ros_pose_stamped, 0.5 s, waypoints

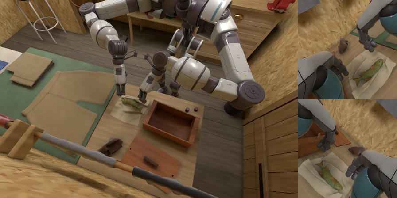R 653 -62 922, 0 -1 -100, 84 54 0, 65, tips 22 17 153, 29 102 154, 6 103 154. L 600 88 919, -1 0 -100, -100 -8 1, 69, tips 21 -17 153, 30 -109 155, 6 -104 155. Camera 974 356 1690, -40 -27 -88, -59 81 2
right_pose: {position: {x: 0.6533, y: -0.0616, z: 0.9222}, orientation: {x: 0.482, y: 0.876, z: -0.002, w: 0.002}}
right_gripper: {position: 0.0650}
right_thumb: {thumb_x: 0.0216, thumb_y: 0.0167, thumb_z: 0.1531}
right_index: {index_x: 0.0295, index_y: 0.1016, index_z: 0.1544}
right_middle: {middle_x: 0.0063, middle_y: 0.1027, middle_z: 0.1542}
left_pose: {position: {x: 0.6004, y: 0.0878, z: 0.9189}, orientation: {x: 0.735, y: -0.678, z: -0.003, w: 0.003}}
left_gripper: {position: 0.0691}
left_thumb: {thumb_x: 0.0212, thumb_y: -0.0167, thumb_z: 0.1535}
left_index: {index_x: 0.0300, index_y: -0.1087, index_z: 0.1547}
left_middle: {middle_x: 0.0060, middle_y: -0.1036, middle_z: 0.1548}

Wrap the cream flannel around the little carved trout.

right_pose: {position: {x: 0.6352, y: -0.0545, z: 0.9049}, orientation: {x: 0.466, y: 0.884, z: -0.010, w: -0.003}}
right_gripper: {position: 0.0402}
right_thumb: {thumb_x: 0.0216, thumb_y: 0.0300, thumb_z: 0.1522}
right_index: {index_x: 0.0294, index_y: 0.0877, index_z: 0.1535}
right_middle: {middle_x: 0.0055, middle_y: 0.0907, middle_z: 0.1532}
left_pose: {position: {x: 0.5827, y: 0.0879, z: 0.9003}, orientation: {x: 0.732, y: -0.681, z: -0.007, w: 0.008}}
left_gripper: {position: 0.0405}
left_thumb: {thumb_x: 0.0212, thumb_y: -0.0261, thumb_z: 0.1535}
left_index: {index_x: 0.0300, index_y: -0.0877, index_z: 0.1548}
left_middle: {middle_x: 0.0061, middle_y: -0.0887, middle_z: 0.1548}
